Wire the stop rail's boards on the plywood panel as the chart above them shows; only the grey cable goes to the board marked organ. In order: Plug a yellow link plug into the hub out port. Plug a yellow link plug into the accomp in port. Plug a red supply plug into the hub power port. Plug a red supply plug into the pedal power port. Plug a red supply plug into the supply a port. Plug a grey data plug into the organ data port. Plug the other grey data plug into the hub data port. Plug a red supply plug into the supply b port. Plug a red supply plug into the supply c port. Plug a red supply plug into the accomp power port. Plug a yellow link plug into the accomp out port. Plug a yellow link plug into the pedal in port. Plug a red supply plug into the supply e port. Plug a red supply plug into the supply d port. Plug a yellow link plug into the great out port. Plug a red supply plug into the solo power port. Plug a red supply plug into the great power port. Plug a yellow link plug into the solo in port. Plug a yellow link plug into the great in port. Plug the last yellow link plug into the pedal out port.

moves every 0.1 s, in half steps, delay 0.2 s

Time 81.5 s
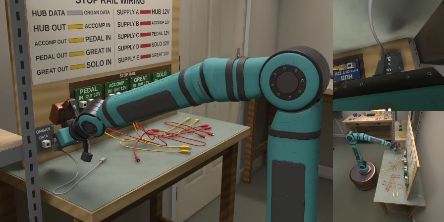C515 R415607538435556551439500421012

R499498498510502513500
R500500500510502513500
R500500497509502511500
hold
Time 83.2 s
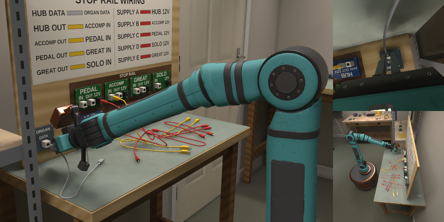C515 R413608540430544557437500422012

R486496511
R486498511
R484496513501500502500
R483496514503500503500
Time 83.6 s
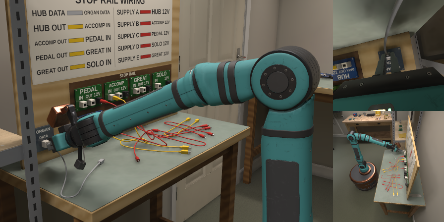C515 R410608542430544557437500422012

R481496515
R480496516504500505500
hold
hold
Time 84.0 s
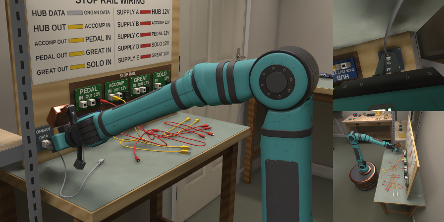C515 R410608542430544557437500422012

R488494510500500500500
R493494503
R494494502499500498500
hold
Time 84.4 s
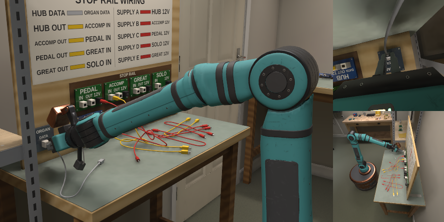C515 R410608542430543557437500422012

hold
hold
hold
hold
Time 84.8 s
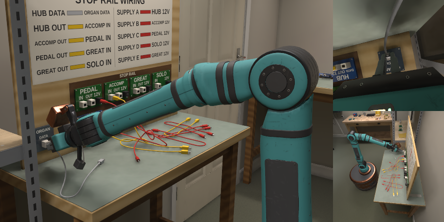C515 R410608542430544556437500422012

R502496499
R509498495
R511498494
hold
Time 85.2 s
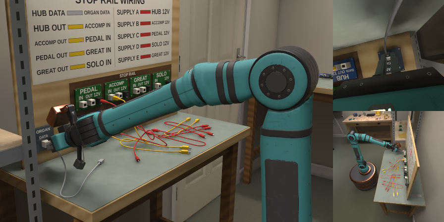C515 R410608542430544556437500422012

R505498496
R500498500
R495498504
R491498508
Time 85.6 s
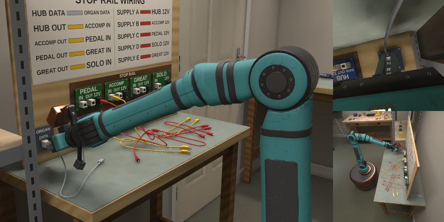C515 R410608542430544556437500422012

R488498510501502502500
R484498513
R481498515503500503500
R480498516503500503500
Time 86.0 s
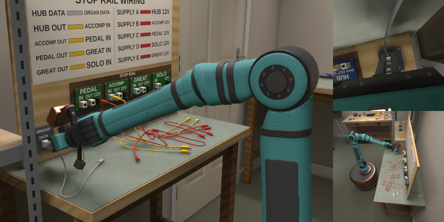C515 R410608542430544556437500422012

hold
hold
R488498510
R493498503502500499500
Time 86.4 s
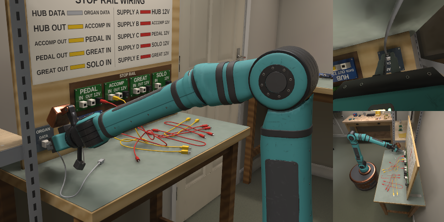C515 R410608542430543556437499422012

R494498502
hold
R494498505500500500500
hold
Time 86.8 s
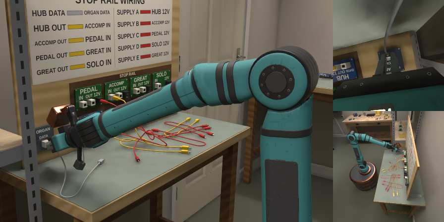C515 R410608542430543557437500422012

hold
hold
R502494499
R508492494
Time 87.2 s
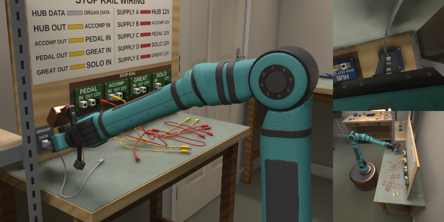C515 R410608542430543556437499422012

R509490492
hold
R505490496
R500490500
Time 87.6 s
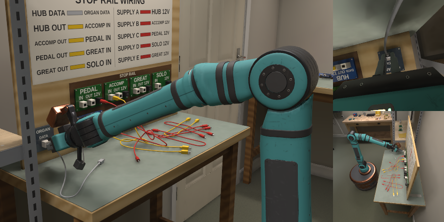C515 R410608542430544556437499422012

R495490504
R491490508
R488492510
R484492513503500503500
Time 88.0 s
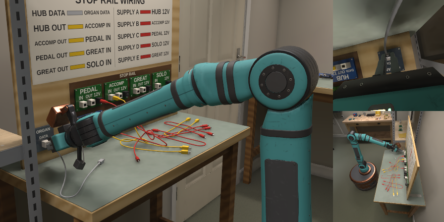C515 R410608542430544556437499422012

R481492515
R480492516
hold
hold
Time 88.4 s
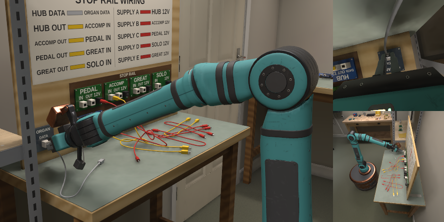C515 R410608542430544556437499422012

R488492510
R494490505502500499500
R495490504
hold
hold
